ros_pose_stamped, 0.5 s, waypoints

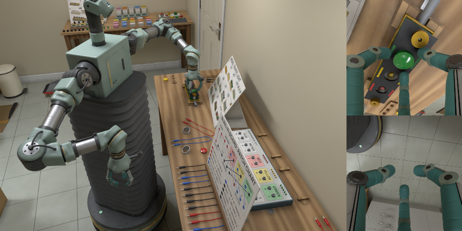R 302 -383 107, -2 -2 -100, 29 -96 1, 35, tips 0 -25 147, 22 13 147, -22 13 147. L 325 485 74, -1 0 -100, 0 -100 0, 49, tips 0 33 147, 28 -16 146, -28 -16 146. Base. Camera 838 -1031 1016, -33 74 -58, 93 37 -4
right_pose: {position: {x: 0.3024, y: -0.3834, z: 0.1075}, orientation: {x: 0.989, y: 0.145, z: -0.010, w: 0.009}}
right_gripper: {position: 0.0353}
right_thumb: {thumb_x: 0.0000, thumb_y: -0.0254, thumb_z: 0.1470}
right_index: {index_x: 0.0218, index_y: 0.0134, index_z: 0.1468}
right_middle: {middle_x: -0.0223, middle_y: 0.0131, middle_z: 0.1469}
left_pose: {position: {x: 0.3251, y: 0.4849, z: 0.0736}, orientation: {x: -1.000, y: 0.000, z: 0.004, w: 0.000}}
left_gripper: {position: 0.0494}
left_thumb: {thumb_x: 0.0000, thumb_y: 0.0330, thumb_z: 0.1468}
left_index: {index_x: 0.0283, index_y: -0.0162, index_z: 0.1464}
left_middle: {middle_x: -0.0280, middle_y: -0.0164, middle_z: 0.1464}
base: {forward: 0.0000, left: 0.0000, turn_left: 0.000}

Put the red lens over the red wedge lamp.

right_pose: {position: {x: 0.3027, y: -0.3836, z: 0.1073}, orientation: {x: 0.989, y: 0.146, z: -0.010, w: 0.009}}
right_gripper: {position: 0.0351}
right_index: {index_x: 0.0220, index_y: 0.0133, index_z: 0.1470}
right_middle: {middle_x: -0.0223, middle_y: 0.0132, middle_z: 0.1470}
left_pose: {position: {x: 0.4057, y: 0.3113, z: 0.0827}, orientation: {x: -0.987, y: -0.162, z: 0.001, w: 0.000}}
left_gripper: {position: 0.0518}
left_thumb: {thumb_x: 0.0000, thumb_y: 0.0336, thumb_z: 0.1470}
left_index: {index_x: 0.0294, index_y: -0.0168, index_z: 0.1467}
left_middle: {middle_x: -0.0288, middle_y: -0.0169, middle_z: 0.1466}
